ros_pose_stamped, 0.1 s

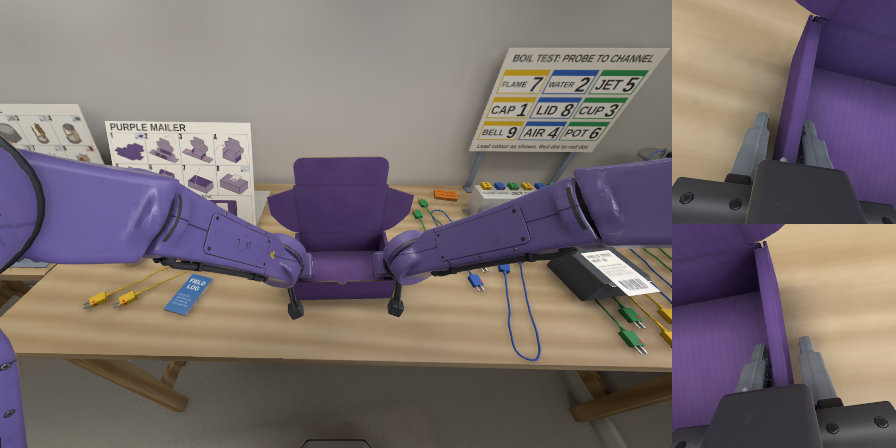R 505 -127 28, 54 0 -84, 2 -100 1, 30. L 499 98 25, 54 2 -84, 6 -100 1, 30. Base. Head 0 43. Camera 128 -1 523, 73 0 -68, 0 -100 0
right_pose: {position: {x: 0.5047, y: -0.1273, z: 0.0279}, orientation: {x: 0.959, y: 0.013, z: 0.284, w: 0.003}}
right_gripper: {position: 0.0303}
left_pose: {position: {x: 0.4990, y: 0.0984, z: 0.0251}, orientation: {x: -0.959, y: -0.030, z: -0.281, w: 0.002}}
left_gripper: {position: 0.0303}
base: {forward: 0.0000, left: 0.0000, turn_left: 0.000}
head: {pan: 0.000, tilt: 0.749}

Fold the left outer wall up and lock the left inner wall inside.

right_pose: {position: {x: 0.5078, y: -0.1268, z: 0.0246}, orientation: {x: 0.959, y: 0.013, z: 0.285, w: 0.004}}
right_gripper: {position: 0.0315}
left_pose: {position: {x: 0.5014, y: 0.0983, z: 0.0226}, orientation: {x: -0.959, y: -0.031, z: -0.282, w: 0.002}}
left_gripper: {position: 0.0358}
base: {forward: 0.0000, left: 0.0000, turn_left: -0.001}
